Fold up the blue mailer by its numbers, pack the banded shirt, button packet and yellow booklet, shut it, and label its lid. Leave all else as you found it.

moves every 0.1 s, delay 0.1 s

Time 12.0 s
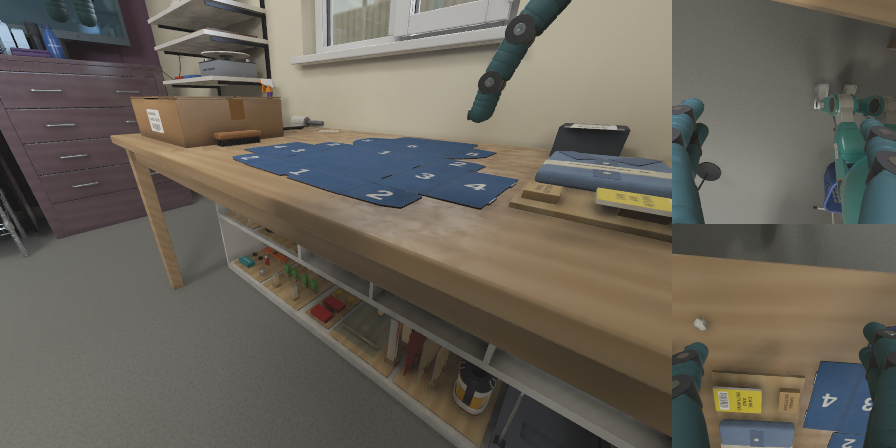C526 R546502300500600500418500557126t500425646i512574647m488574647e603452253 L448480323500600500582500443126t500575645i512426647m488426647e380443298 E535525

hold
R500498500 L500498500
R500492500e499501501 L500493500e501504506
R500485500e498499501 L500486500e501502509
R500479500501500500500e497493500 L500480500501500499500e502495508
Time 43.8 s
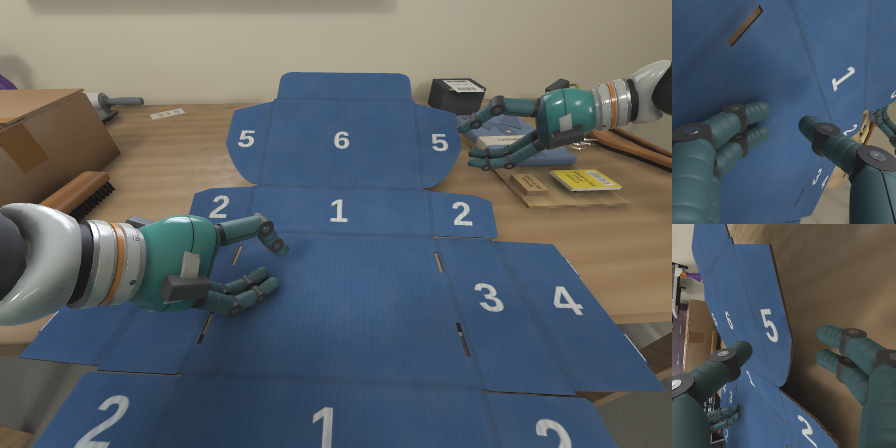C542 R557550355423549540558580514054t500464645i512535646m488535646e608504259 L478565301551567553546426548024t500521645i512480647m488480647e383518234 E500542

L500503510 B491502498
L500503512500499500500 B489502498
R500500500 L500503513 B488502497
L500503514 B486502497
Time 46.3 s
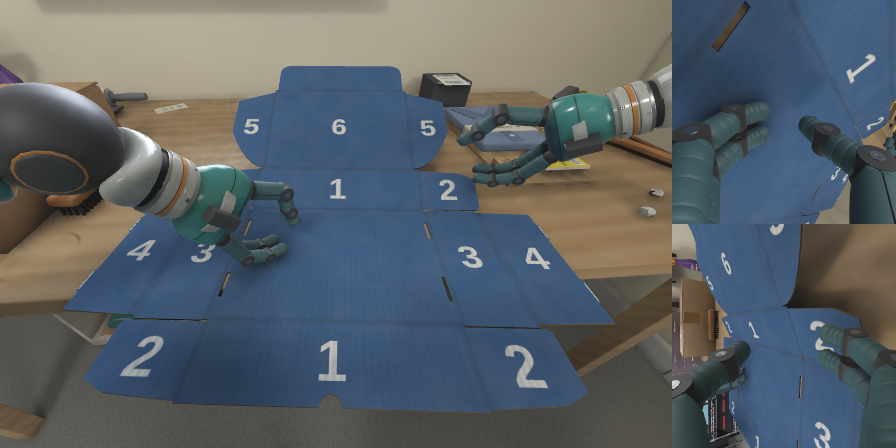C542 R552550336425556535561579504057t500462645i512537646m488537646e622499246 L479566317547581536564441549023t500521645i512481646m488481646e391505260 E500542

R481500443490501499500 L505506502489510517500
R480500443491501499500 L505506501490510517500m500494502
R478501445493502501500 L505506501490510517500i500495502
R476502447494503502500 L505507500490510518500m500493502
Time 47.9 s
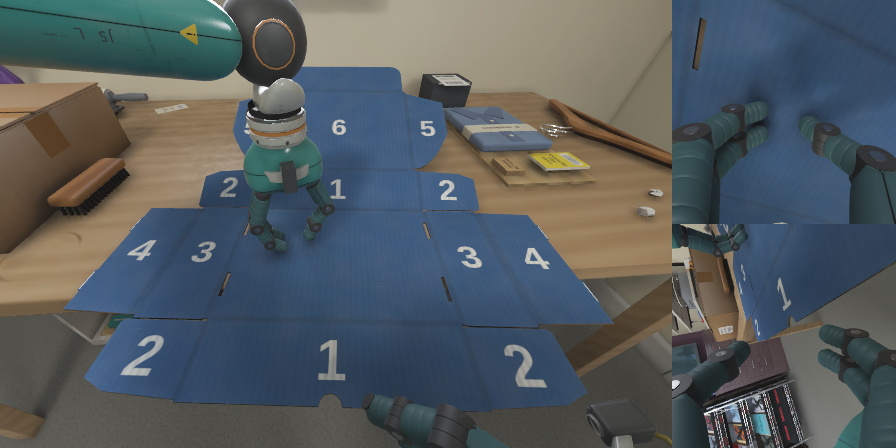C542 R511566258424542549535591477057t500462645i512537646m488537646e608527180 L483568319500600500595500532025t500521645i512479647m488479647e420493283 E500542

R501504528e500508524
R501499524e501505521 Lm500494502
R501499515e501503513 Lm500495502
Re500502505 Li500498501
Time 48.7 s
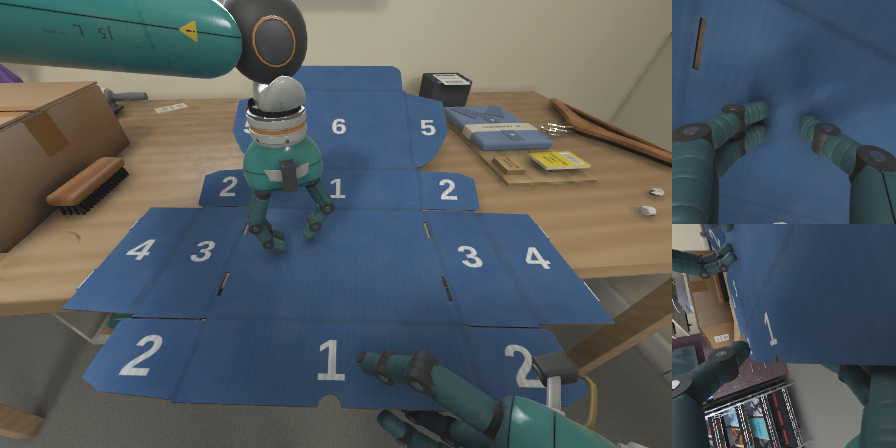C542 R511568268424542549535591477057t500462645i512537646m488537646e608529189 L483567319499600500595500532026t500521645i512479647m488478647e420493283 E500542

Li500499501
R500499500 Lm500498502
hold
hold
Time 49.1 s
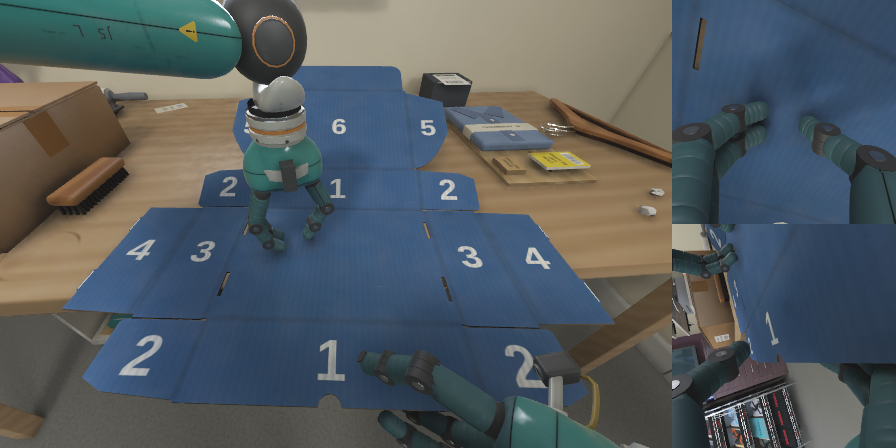C542 R511567268424542549535591477057t500462645i512537646m488537646e608529188 L482567319499600500595501532025t500521645i512480647m488478647e420493283 E500542

hold
R500493501499500499500 L500509498m500498501
R499484501498499498500 L500511498
R498473504497496495500t500505500i500497500m500497500 L499512498m500499501
R497465509494494490500t500503500i500500501e500505528 L499513498
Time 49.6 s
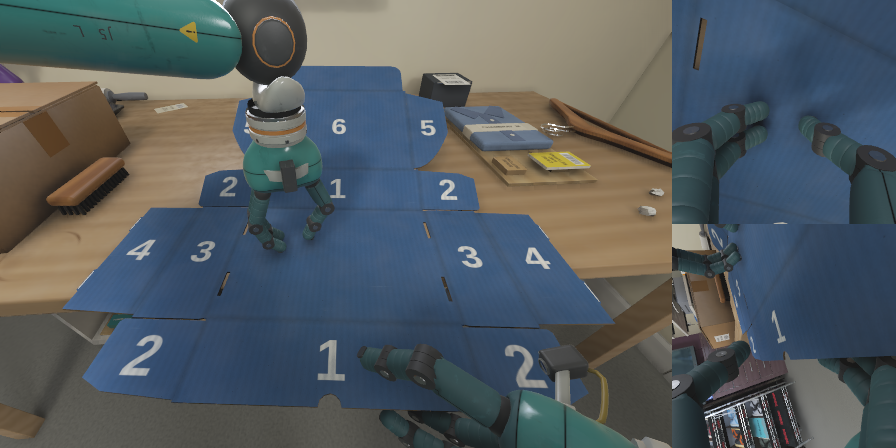C542 R511563268424545547538589476057t500463645i512537646m488537646e607530189 L482568319499600500595500532025t500521645i512480646m488478646e420493283 E500542

R496466518491495484500t500505500m500495500e496510554
R496471526489497479500t500505500i500499500m500495500 Lm500500502
R497477533487503477500i500500499m500495500 L499513498
R498484540486511476500t500505500i500500499m500495500
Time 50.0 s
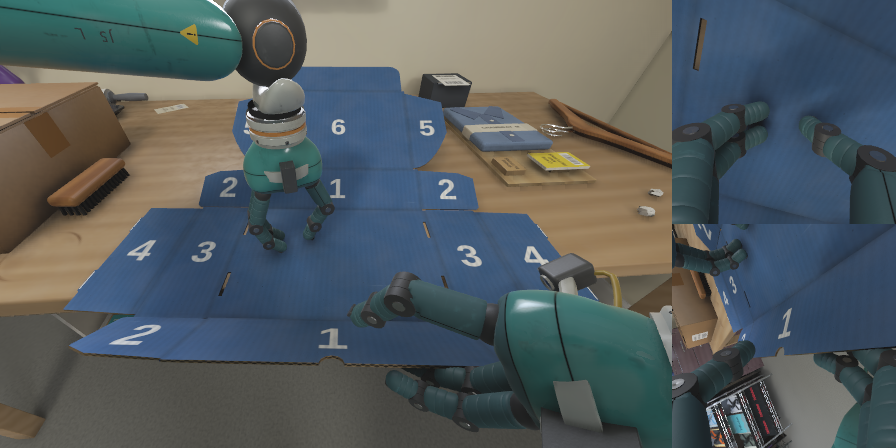C542 R510551276436569535560573466052t500468645i512544647m488532646e601535217 L482568319500600500595500532025t500522645i512480646m488479646e420493283 E500542

R500493543486519478500t500505500i500500499m500495500e456499579
R501501544487526482500i500499500m500495500e465487570
R502510542488525486500t500504499i500494501e478479559 Lt500499501i500495502m500496503
R502518539490521489500t500513495i500486500m500490497e487478547 L498513495m500494503
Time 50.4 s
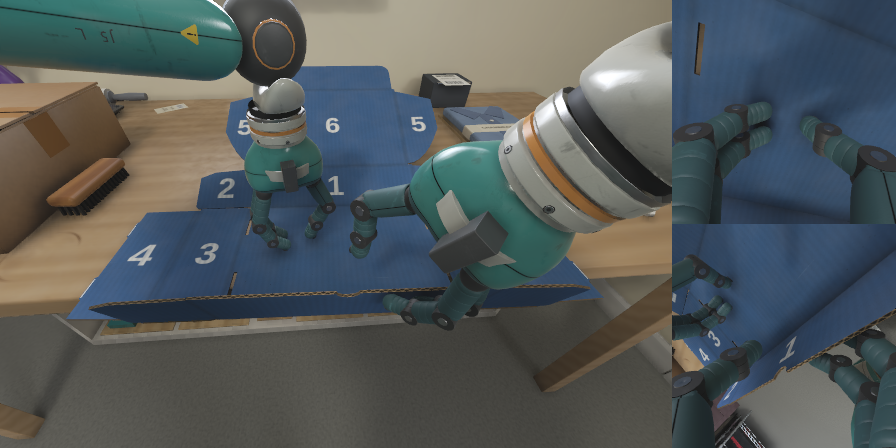C542 R510550292468590532561545434048t500474645i512549646m488528646e586531246 L483568320501600501595499532022t500522645i512482646m488483646e420493283 E500542

R502518530494514493500t500523490i500478498m500482494e495482530
R502513519t500517493i500483498m500484495e502488516 Li500494502m500493502
R501507510t500504499i500490500m500493499e504494506 Lt500499500i500493502
Rt500509498i500483498m500489498 Lm500492503
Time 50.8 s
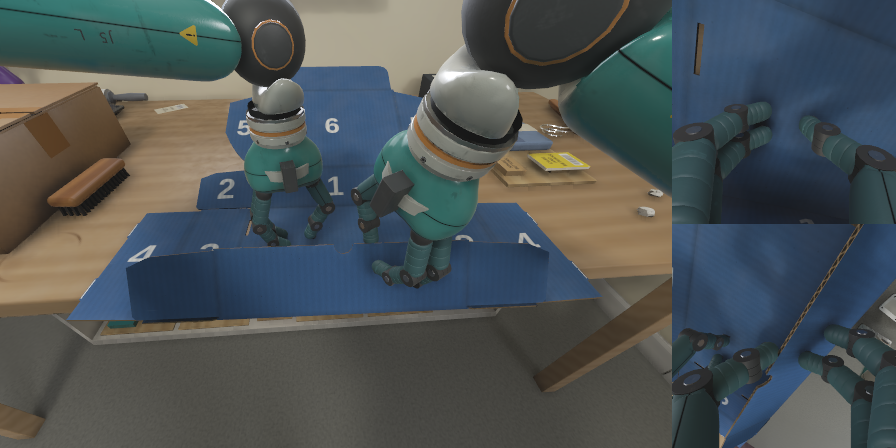C542 R511556301481594527552533421026t500486641i512541646m488519643e585526255 L483568320501600501595499532022t500521646i512482646m488482646e420493283 E500542

R501500501e506496502
R500493494e510491506 Li500493502m500492503
R499487481t500509497i500487499m500491498e514486509 Li500492503m500491503
R499485465t500503500i500494500m500496500e517482511
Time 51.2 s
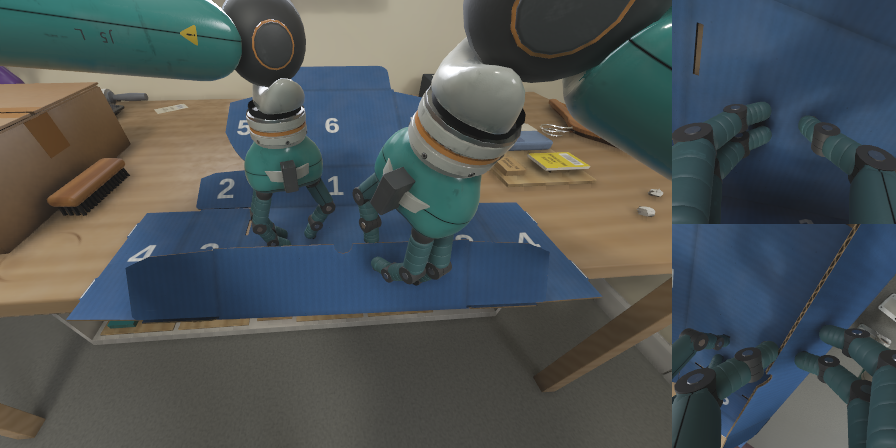C542 R511553299481594528552533421018t500489641i512533645m488515644e588522258 L483568320501600501595499532022t500521646i512481646m488482646e420493283 E500542

R499479467t500496503i500502501m500501502e514475518 Lm500490503
R500468484t500492503i500506501m500504502e508467527 Li500492503
R513471507501492502500t500492503m500505502e526463515 Lm500490503
R534485526501480505500t500486502m500511501 Lt500501500i500491503m500489503
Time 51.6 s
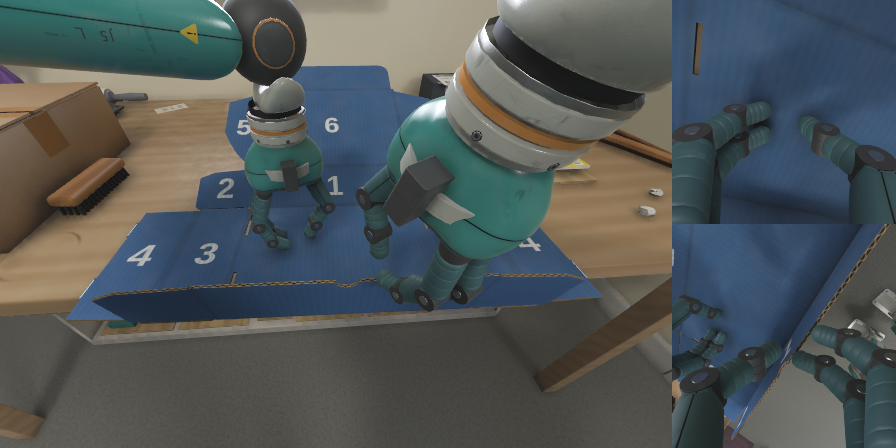C542 R511542288480594529553535423020t500487643i512533646m488515645e596509265 L483568319501600501595499532022t500521645i512481646m488482646e420493283 E500542

R547494536502473508500t500481502m500517501
R549497539504471509500t500482501m500517501
R545500540506472508500 Li500491503
R542505542508473506500 Lm500489504
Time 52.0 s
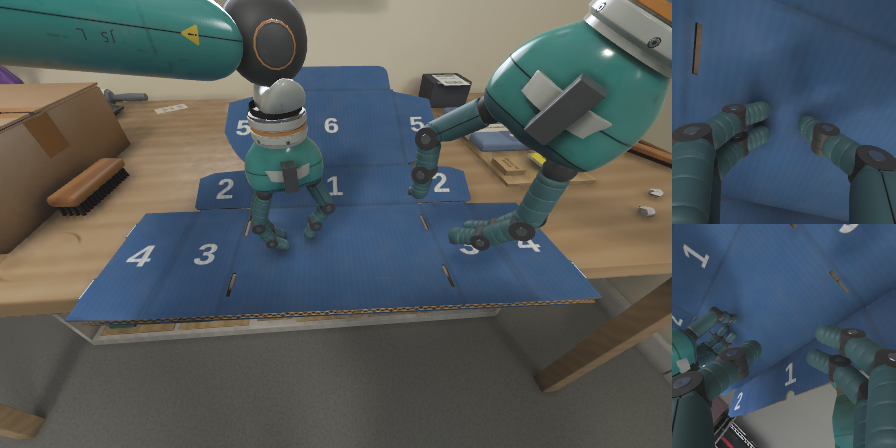C542 R530539303460589522574545451049t500467645i512534646m488532647e619496253 L483568319500600501595500532023t500521645i512480646m488481646e420493283 E500542

R539511542509474505500 Li500491503
R537517544512475505500 L497512496m500488504
R534523545514476504500 Lt500501501
R531528546516476503500 L497511496i500491503
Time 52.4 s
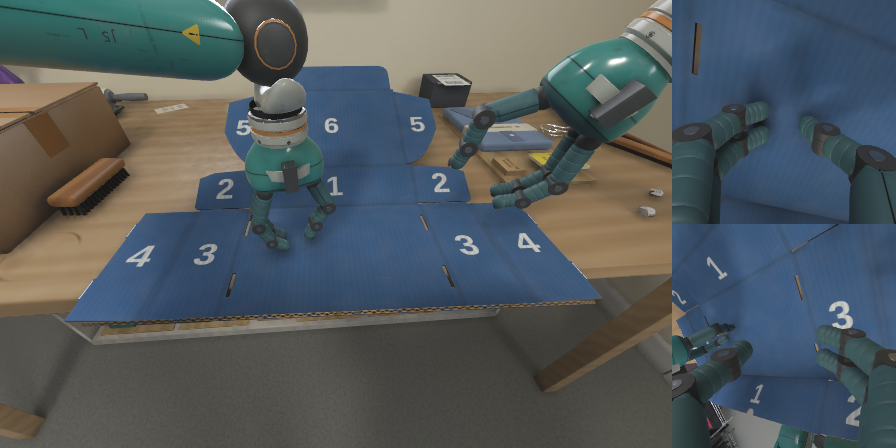C542 R547545322446583517582556488053t500464645i512534646m488535647e620496251 L483568319500600501595500532024t500521645i512480646m488480646e420493283 E500542

R528529544517478503500 L497510496
R525527540516481502500 Lm500488503
R522524537514483502500 L497509496
R518521530512486501500 Lt500501500
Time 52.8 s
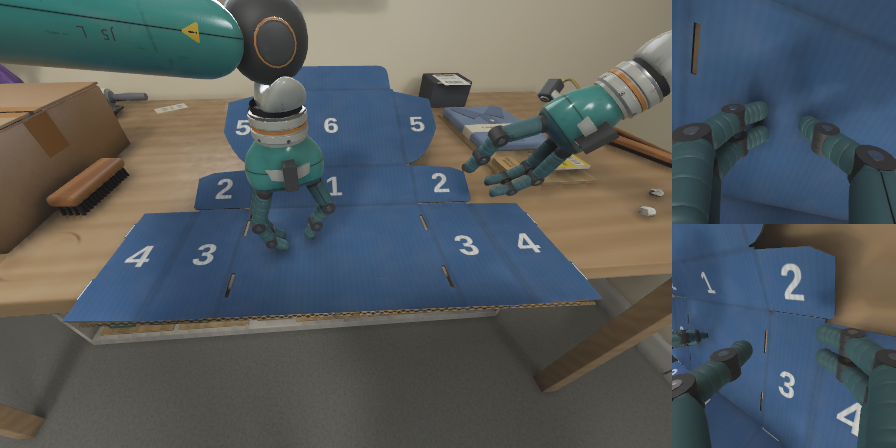C542 R559556340437576517577558527053t500464645i512534646m488535647e609502260 L483568319500600501595500532025t500521646i512479647m488479647e420493283 E500542

R514517523509489501500 L497509496
R509510513505494500500 Li500493502
hold
R501502501501500499500 Lt500499500m500491503
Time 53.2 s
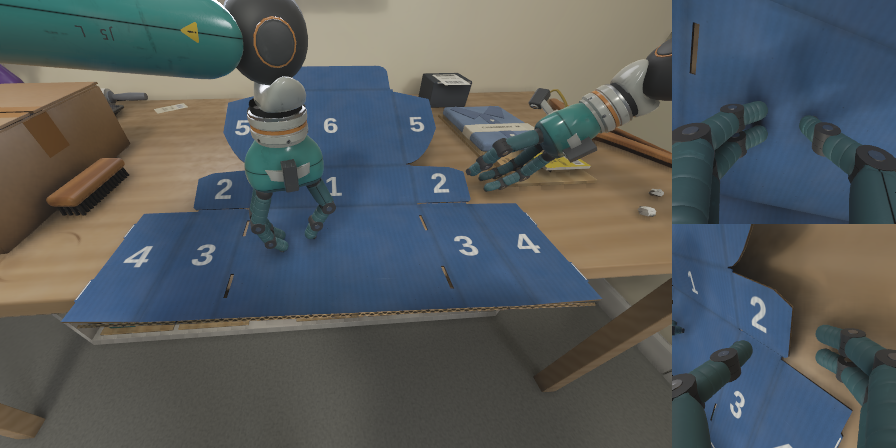C542 R564561348433572516571556543053t500464645i512534646m488535647e602502266 L483568319500600501595500532027t500522646i512478647m488478647e420493282 E500542

Li500494502
Lm500492502
Li500495502
hold
Li500496502m500493502
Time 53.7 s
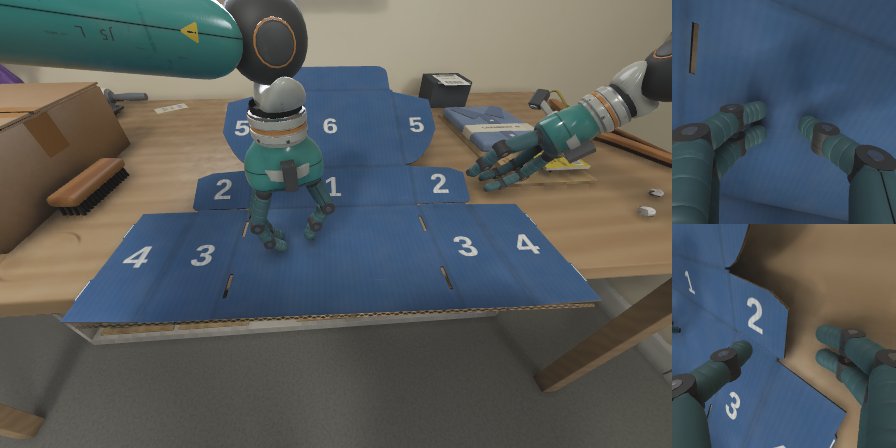C542 R564562348434573517571555543053t500464645i512534646m488535647e602503266 L483568319500600500595500532026t500521646i512478647m488478647e420493283 E500542

R500502500 Li500496501
Li500497501m500494502
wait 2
R494501511500497500500 Li500498501m500495502
R486501519500494500500
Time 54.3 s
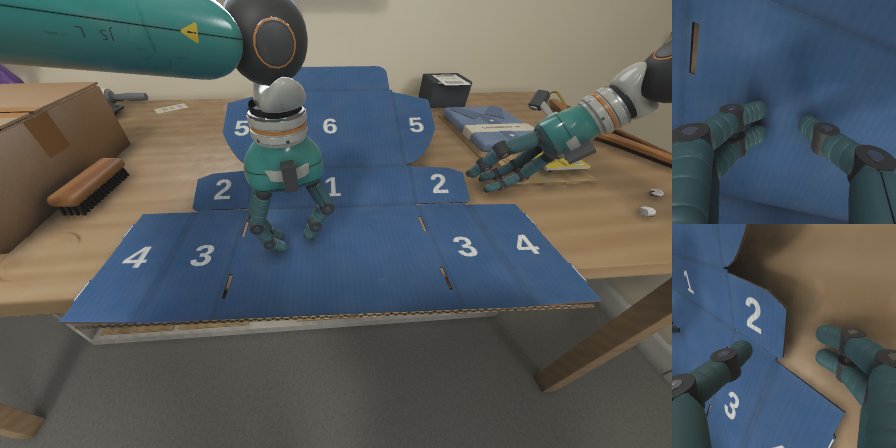C542 R564562349434573517571555543053t500464645i512534646m488535647e599502268 L483568319500600500595500532026t500521646i512478647m488478647e420493283 E500542

R471500514500494500500 Li500499501
R463500505 Lm500496502
R474498499 Lm500496501
R490493496498501500500 Lt500501499m500496501
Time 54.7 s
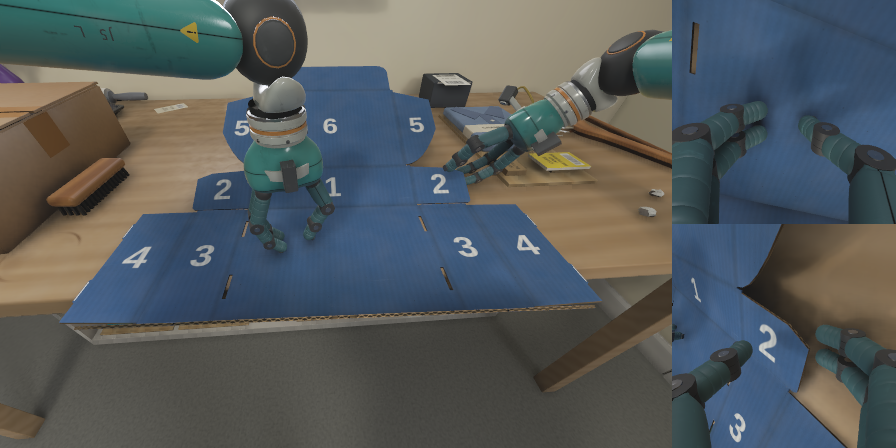C542 R551562353432573512568555548053t500464645i512534646m488535647e591501274 L483568319500600500595500532026t500521646i512478647m488478647e420493283 E500542

R495482491495504500500 Li500499500m500497501
R491474486493507501500 Li500500501
R486472484492508500500
R479474485491509498500 Li500500501
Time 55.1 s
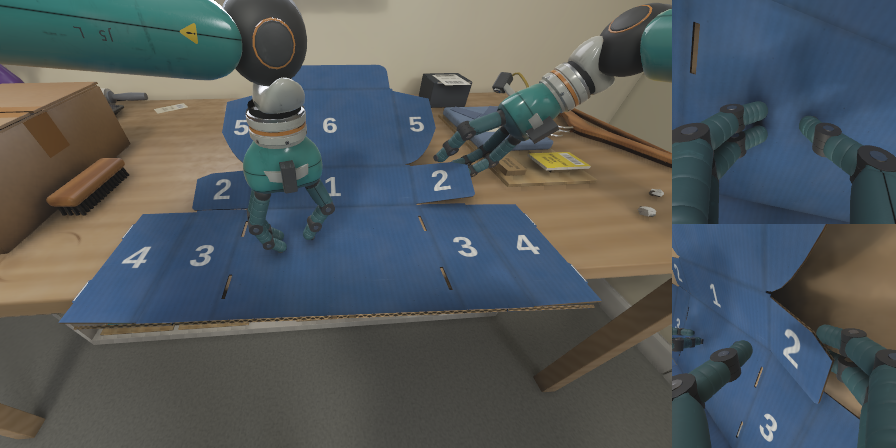C542 R548553348433574512571558539054t500464645i512535646m488536647e601500268 L482568319499600500595500532026t500522645i512479647m488478646e420493283 E500542

R472479488491510495500m500498499 Lm500497502
R467484491492511493500e499494504 Lm500498502
R464491494493511492500 Li500500501
R462497496494511493500m500498500 Li500500501
